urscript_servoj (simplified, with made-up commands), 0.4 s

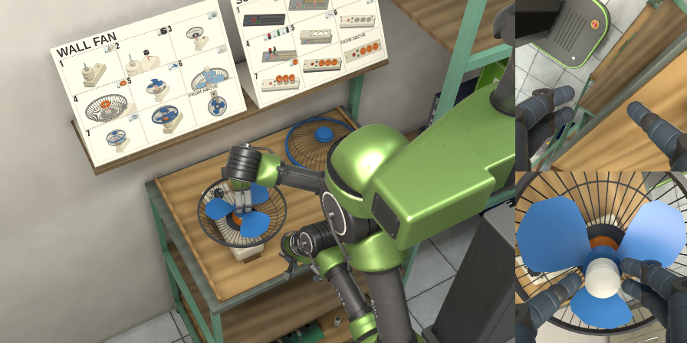R joints -57 41 65 -38 -93 -111, 483 273 1073, 0 0 -100, -95 32 0, 38, tips 0 -28 145, 12 27 147, -12 27 147. L joints -3 -42 143 -12 -68 -140, 262 204 998, 1 -22 -98, 85 51 -11, 51, tips 0 35 146, 12 -34 147, -12 -34 146. Torso joints 758. Base. Camera -407 675 2354, 57 -29 -77, -47 -88 -1
right: servoj([-0.9923, 0.7101, 1.1355, -0.6685, -1.6194, -1.9365])
right: rq_move(178)
right: set_thumb([0.000, -0.028, 0.145])
right: set_index([0.012, 0.027, 0.147])
right: set_middle([-0.012, 0.027, 0.147])
left: servoj([-0.0518, -0.7361, 2.4960, -0.2109, -1.1801, -2.4464])
left: rq_move(151)
left: set_thumb([0.000, 0.035, 0.146])
left: set_index([0.012, -0.034, 0.147])
left: set_middle([-0.012, -0.034, 0.146])
set_torso([0.758])
set_base([0.000, 0.000, 0.0000])

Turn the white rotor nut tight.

right: servoj([-0.9219, 0.5714, 1.3767, -0.2184, -1.2745, -2.8235])
right: rq_move(200)
right: set_thumb([0.000, -0.025, 0.146])
right: set_index([0.012, 0.022, 0.147])
right: set_middle([-0.012, 0.023, 0.147])
left: servoj([-0.0490, -0.7357, 2.4953, -0.2095, -1.1793, -2.4490])
